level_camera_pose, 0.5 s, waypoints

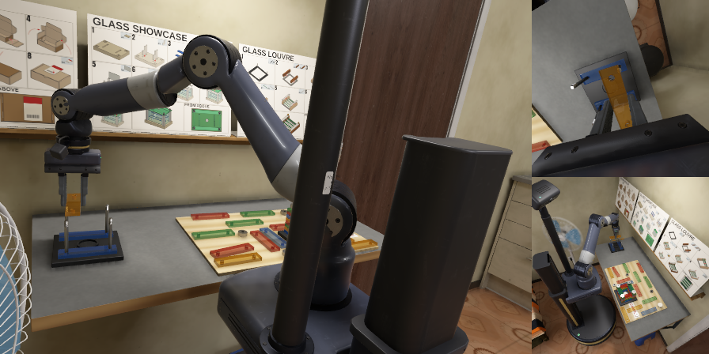R -412 331 805, -1 100 0, -90 -1 -43, 29. Base. Camera 463, 3 26 97, 99 -14 0
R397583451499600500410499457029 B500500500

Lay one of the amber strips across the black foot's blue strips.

R394585449500600500411500454019
